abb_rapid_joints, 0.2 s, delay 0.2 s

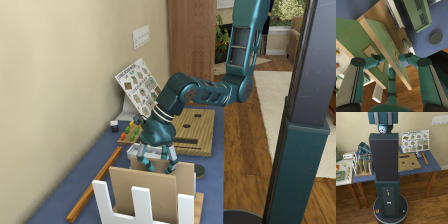R joints -65 2 111 -17 -77 -155, 263 319 189, 0 0 -100, -78 -62 0, 37, tips 0 -27 152, 23 13 153, -23 13 153. Torso joints 835. Base. Camera 13 805 631, 37 -82 -44, -92 -39 -5
MoveAbsJ [-65.1,2.4,110.6,-17.2,-76.9,-154.7], vmax, fine, tool0;
g_MoveTo 36.5;
Set_thumb [0.0,-27.1,152.5];
Set_index [22.9,13.2,152.6];
Set_middle [-22.6,13.1,152.6];
Set_torso [834.9];
Set_base [0.0,0.0,0.0];

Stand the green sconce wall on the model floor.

MoveAbsJ [-65.2,2.2,110.2,-17.3,-76.3,-154.5], vmax, fine, tool0;
g_MoveTo 29.5;
Set_thumb [0.0,-23.1,152.5];
Set_index [18.9,10.7,152.5];
Set_middle [-18.6,10.5,152.6];
Set_base [-0.1,0.0,0.0];
